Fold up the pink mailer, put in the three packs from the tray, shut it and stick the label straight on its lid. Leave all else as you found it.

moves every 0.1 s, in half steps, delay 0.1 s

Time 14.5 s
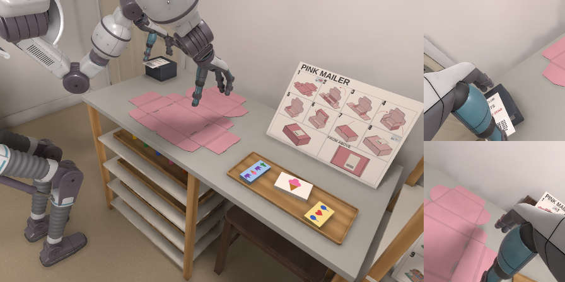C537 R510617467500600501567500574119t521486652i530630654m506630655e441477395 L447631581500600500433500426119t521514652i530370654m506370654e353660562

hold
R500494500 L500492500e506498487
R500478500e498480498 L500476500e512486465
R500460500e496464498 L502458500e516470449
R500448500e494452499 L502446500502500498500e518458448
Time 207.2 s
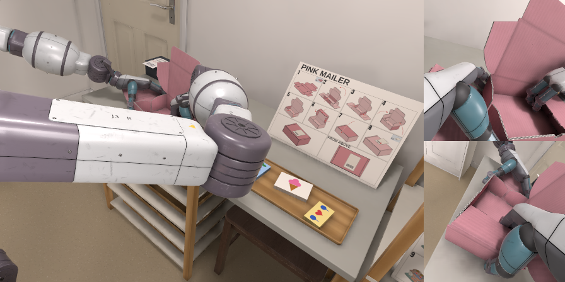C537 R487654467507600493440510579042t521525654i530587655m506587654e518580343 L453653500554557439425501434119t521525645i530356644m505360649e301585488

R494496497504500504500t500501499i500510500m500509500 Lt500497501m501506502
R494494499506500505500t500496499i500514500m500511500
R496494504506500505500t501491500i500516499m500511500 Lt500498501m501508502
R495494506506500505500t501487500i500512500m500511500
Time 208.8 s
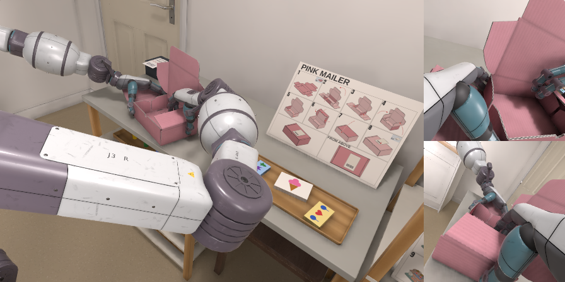C537 R485643469478593528443464574094t521499653i530613654m506613654e517592326 L453653500554557438425500434119t521526645i530356644m506362650e301585488

R507484489530500523500t500506500e476562459
R509484489530500523500t500506500
R507486491528500521500
R505490491526500521500
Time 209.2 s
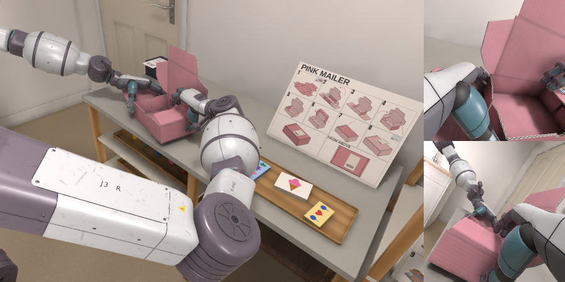C537 R486638467465581546450442564090t521502653i530613654m506613654e513603317 L453653500554557438425500434119t521526645i530356644m506362650e301585488

R505492491526500519500t500504501
R505494492522500517500t501504501
R505496492519498514500
R502498496511498511500
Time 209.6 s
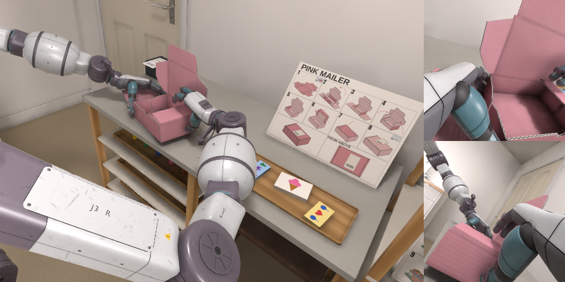C537 R488636466456568559458427554089t521503654i530613654m506613654e506615312 L453653500554557438425500434119t521525645i530356644m506363650e301585488

hold
Lt500498500m500503501
hold
Rt500501500i500497500m500499500
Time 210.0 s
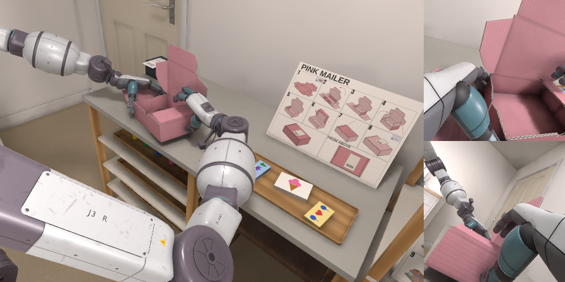C537 R488636465453564560461424551089t522504654i530613654m506613654e504619312 L453653500554557438425500434119t521525645i530355644m505363650e301585488

R498504500502502500500t500499499i500494500m500495500
R500508496502504500500i500491500m500492500
R501514492i500490500m500490500
R501514494502502502500i500494500m500489500e497504492
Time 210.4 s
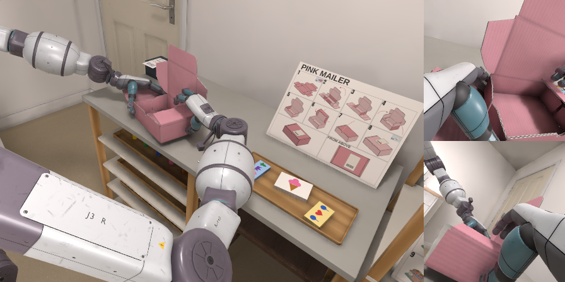C537 R488636465454564562462423551085t521501653i530605654m506607654e503619311 L453654500554557438425500434119t521524645i530355644m505363650e301585488

R500514496t500501501i500494500m500495500
R500514496i500495501m500495500
R501514494t500508501i500498500m500500499
R501514494502500500500t500511501i500498500
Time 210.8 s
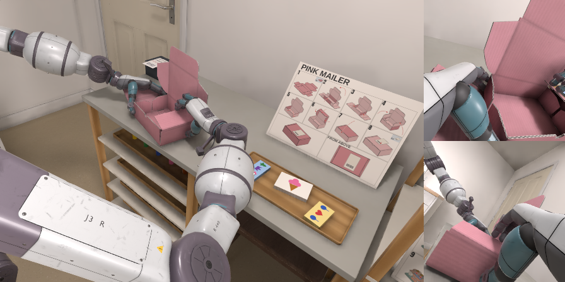C537 R488639464454563562463423551077t521500653i530598655m506598654e503620310 L453654500554557438425500434119t521524645i530355644m505363650e301585488

R502514496
R500516496502500502500t501507500m500499500
R500514496t501505500i500498500
R500516496502500502500t501505500m500498501
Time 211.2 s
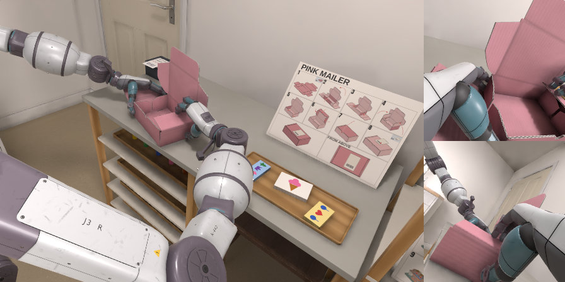C537 R489642462454562563463422550068t521509654i530597654m506599654e501622309 L453654500554557438425500434119t520524645i530355644m505363650e301585488

R500510498t501505500i500496500m500497501
Ri500496500m500496500
R500500500t500504500i500495500m500496500
Rt500506500m500496500 Lt501500500
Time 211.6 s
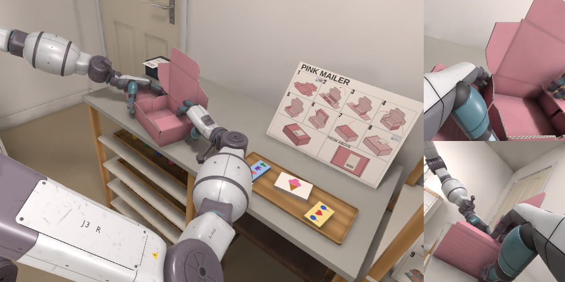C537 R489644462453562564464421550061t521512654i530594655m506595654e500623309 L453654500554557438424500434119t520524645i530355644m505363650e301585488

Ri500496500
Rt500507500m500497500
Rt500507499i500496499m500497499
hold
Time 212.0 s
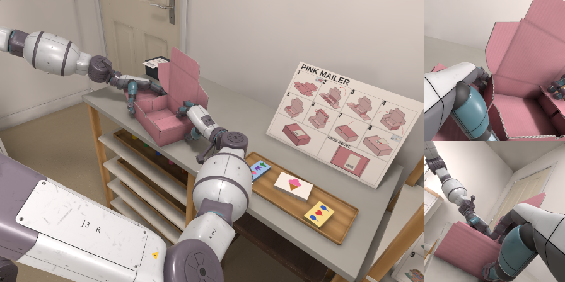C537 R489644462453562563463421550055t521515654i530590655m506591654e500623308 L453654500554557438424500434119t521524644i530355644m505363650e301585488

Rt501507500i500496500m500497500
Rt501506500
Rt501505500
Rt501503500
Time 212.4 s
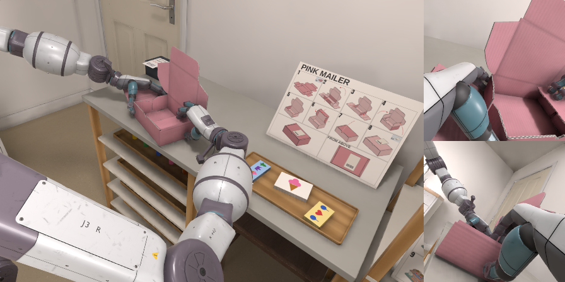C537 R489644462453562563463421550050t521518653i530587655m506588654e500623308 L453654500554557438425500434119t521524644i530355644m505363650e301585488

Rt501502500i500500499
R498500502t501504500i500499500
R496498502498502498500t501506500i500498500m500499500
R494496503496504496500t501508500i500496500m500497500
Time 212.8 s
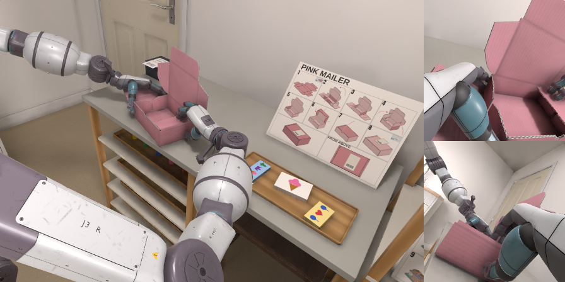C537 R489644462454562563463421550050t521517653i530587654m506588654e500623308 L453654500554557438424500434119t521524644i530355644m505363650e301585488

R496494504494504495500t501508499
R496496502492502495500
R496496502492500495500
R496496502492500495500
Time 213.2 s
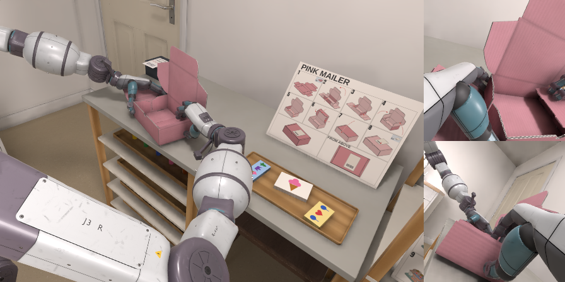C537 R489643462457567561462425554045t521520653i530585654m506586654e502621307 L453654500554557438424500435119t521524644i530355644m505363651e301585488

R496496500492500495500t501507500i500496500m500497500
R498496500494500495500
R498496500494500497500i500496499m500497499
Rt500507499i500496499m500497499
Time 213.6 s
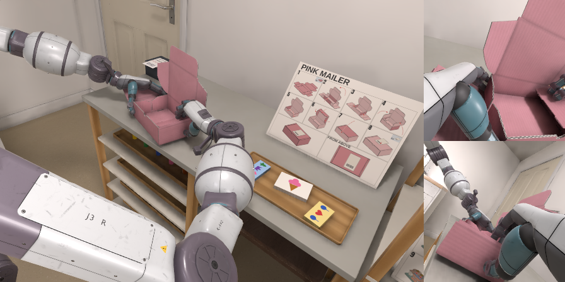C537 R488642462460571558459429558041t521522653i530583655m506584654e505617307 L453654500554557438424500435119t521524644i530355644m505364651e301585488

R498498502498500498500
hold
hold
hold
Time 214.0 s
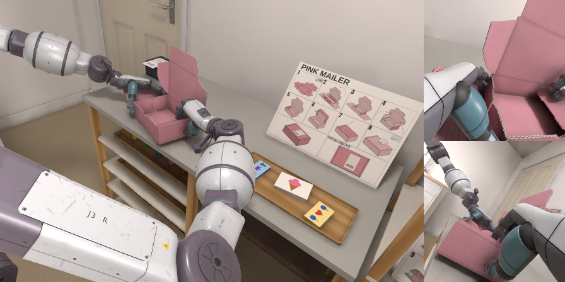C537 R488642462461572557458431559039t521523653i530582654m506582654e506615307 L453654500554557438424500435119t521524644i530355644m505364651e301585488

R496502504492500495500e517474506
R491506509481500488500 Lm501500500
R489506511476500483500m500499500
R489512513472500481500t502506500
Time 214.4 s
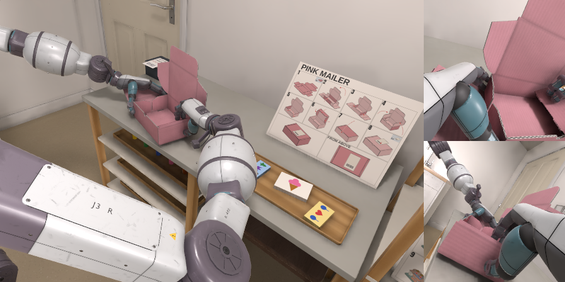C537 R487643462465579551455438564038t520523653i530581654m506581654e510610308 L453654500554557438424500435119t521524644i530355644m505364651e301585488

R491512511470500479500
R493510511470500479500t502507499
R493512509470500479500e529430547
R493512509470500479500
